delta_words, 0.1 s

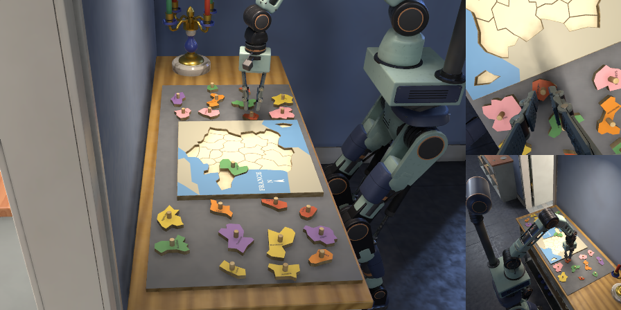R 84 780 1479, 0 100 0, -100 0 4, 24. Base. Camera 1650, 2 55 83, 100 -3 0

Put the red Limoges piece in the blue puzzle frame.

R down 10
